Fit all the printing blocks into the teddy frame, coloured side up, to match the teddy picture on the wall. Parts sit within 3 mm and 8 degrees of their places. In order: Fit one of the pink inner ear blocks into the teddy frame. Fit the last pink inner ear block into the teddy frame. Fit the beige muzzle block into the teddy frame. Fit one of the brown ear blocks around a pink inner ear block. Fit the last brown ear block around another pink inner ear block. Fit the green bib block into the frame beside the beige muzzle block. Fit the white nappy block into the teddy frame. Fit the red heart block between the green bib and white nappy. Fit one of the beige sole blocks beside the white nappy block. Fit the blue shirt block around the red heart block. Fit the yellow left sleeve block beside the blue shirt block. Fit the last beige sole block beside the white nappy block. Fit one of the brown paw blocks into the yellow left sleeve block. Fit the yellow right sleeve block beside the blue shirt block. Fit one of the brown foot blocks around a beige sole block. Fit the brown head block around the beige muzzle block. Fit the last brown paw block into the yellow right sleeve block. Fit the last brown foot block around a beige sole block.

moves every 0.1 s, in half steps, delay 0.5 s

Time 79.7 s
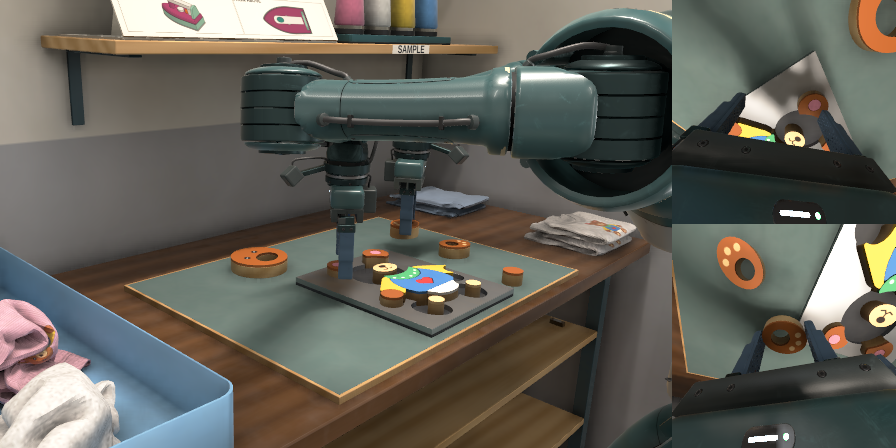C517 R532583536499600500475500403055e603511555 L498585494500600500498500600106e484518423

R498500363500570500500 L450500563501516502500
R496500372500564500500 L463502565501512502500
R493500390498556501500 L472500562501510502500
R493502419498542501500 L484504551501508502500
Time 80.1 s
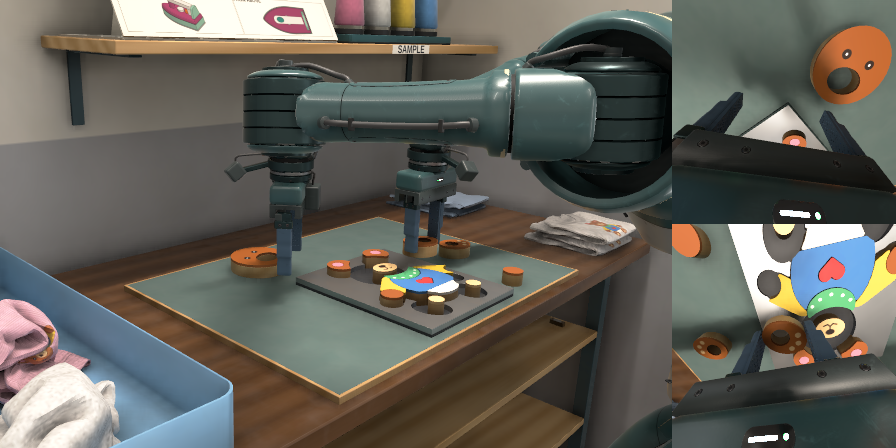C517 R535583509499600500430500429055e597509551 L479585498500600500508500600108e484519424

R496504451500526500500 L495510533501506502500
R497504476 L499508517
hold
R500500500498500501500 L501500502
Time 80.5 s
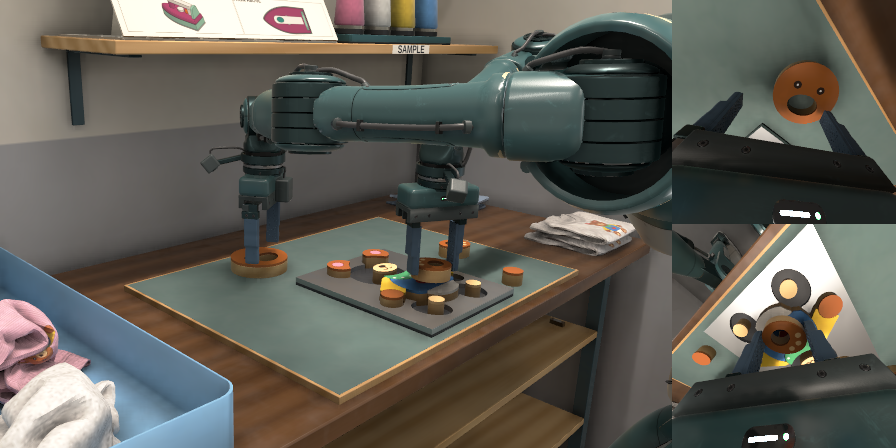C517 R535583479499600500403500474055e579508536 L467585512500600500519500598108e493521443

hold
hold
R500506500
R499510498499500498490
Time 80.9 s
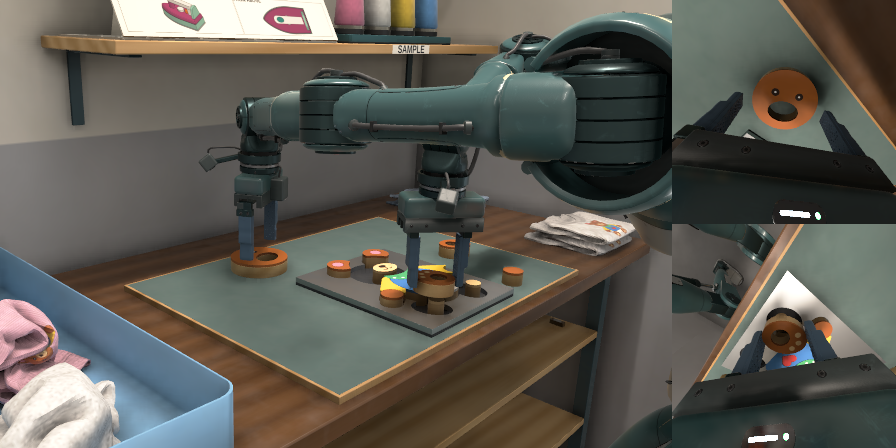C517 R534584472499600501401500485055e575509532 L466586517500600500521500598108e498522449

R499512498
R500510500
R500510500
R500510500
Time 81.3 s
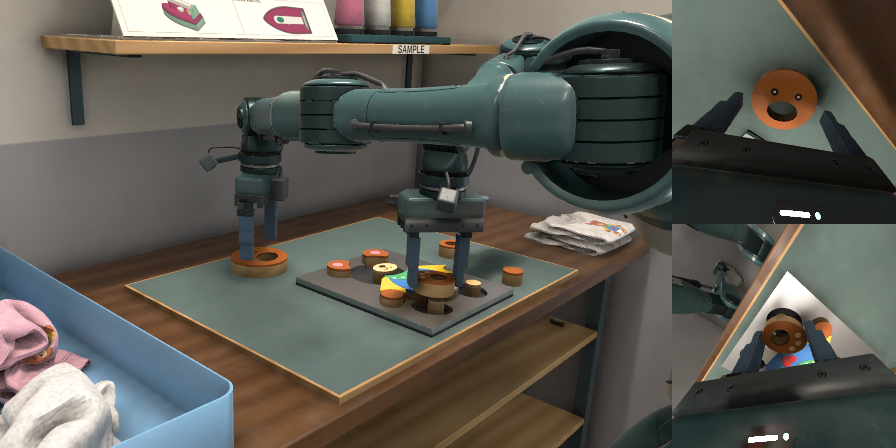C517 R534584472499600500401499485055e575510532 L466586517499600500521500598108e497522449

hold
hold
hold
R501506502 L502510501
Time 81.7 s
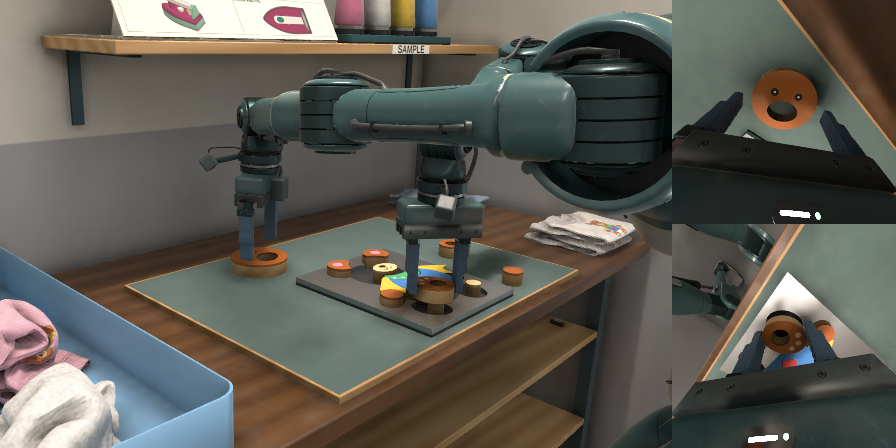C517 R534586472500600499401500486055e575511532 L466586517499600500521500598108e497522449

R501512504 L502520501501502498500
R501514502 L502524501
R500514500 L500520500
R500514500 L500516500
R500512500 L500512500
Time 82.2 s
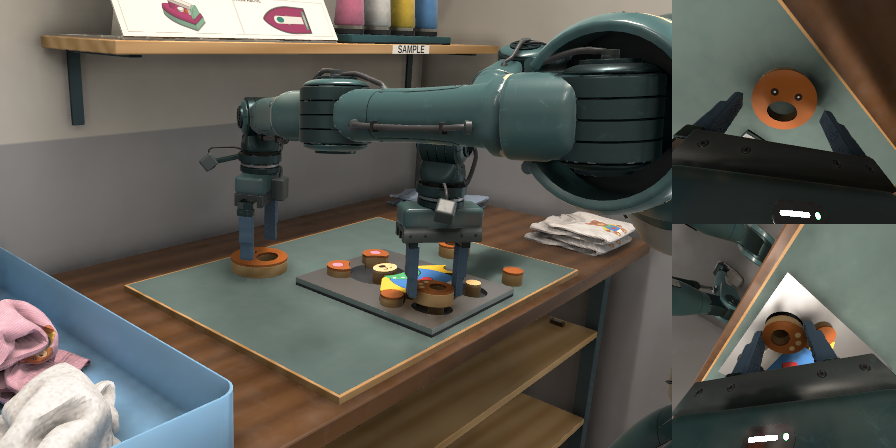C517 R534587472500600499401500486055e575512532 L466586517499600500521500598108e497522449

R501510502
hold
R502506506502502499510 L498500501500500500484
R502506506502502499506
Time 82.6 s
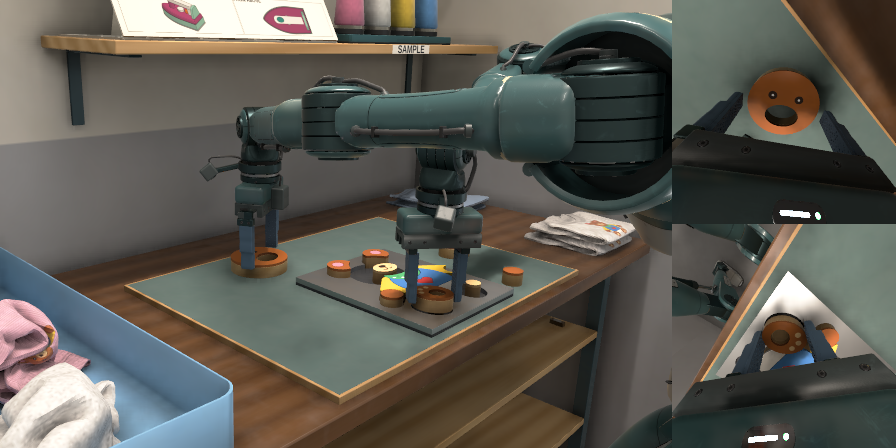C517 R534590472500600499401500485055e575513532 L467591517500600501522499598108e498525450

R501502502500500500500
hold
L502500501500500500496
hold
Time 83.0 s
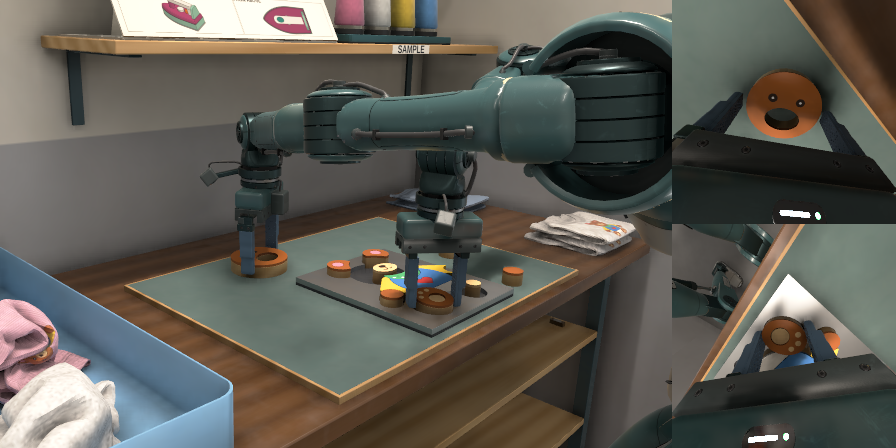C517 R534591471500600499401500485055e575514532 L467592517500600501522499598108e499526450

R498498501 L500496500
R498492501 L500486500
R500484500 L500472500
R502474501 L502458499
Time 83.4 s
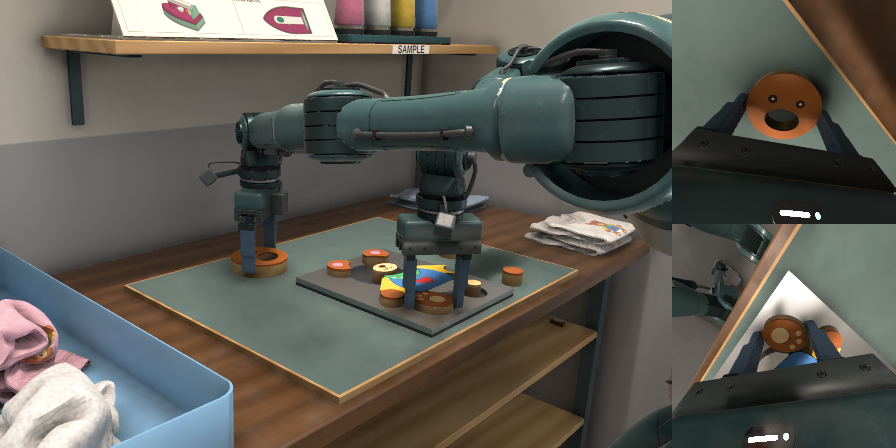C517 R535592472500600500401500486061e575514532 L466592517500600501522499598095e499526450

R507470504500500500485 L505452496500502500500
R522478517500496500500 L523464493500508500500
R536490531500492500500 L547482488500514500500
R554496551500490500500 L570494484500520500500
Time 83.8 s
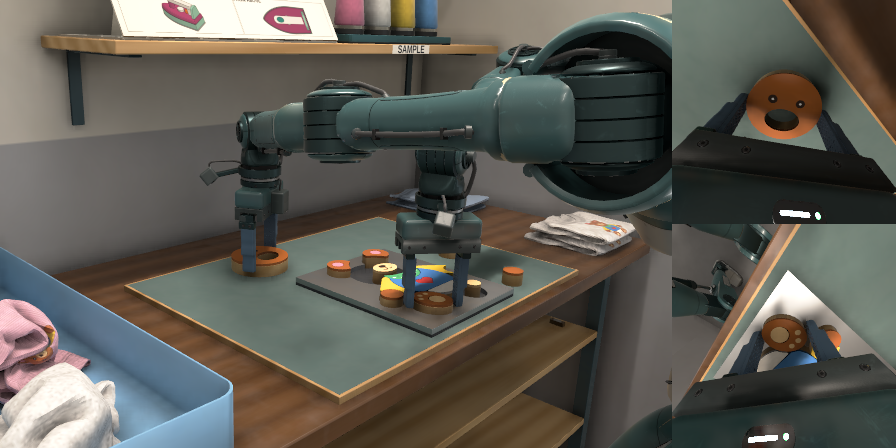C517 R534591472500600500401500486061e575514532 L467591517500600501522499598094e499525450

R568498563500488500500 L586498481500526500500e476486461
R578500569500486500500 L598500478500530500500
R581502572500484500500 L603500476499532498500
R581502572502484499500 L603502474499532498500
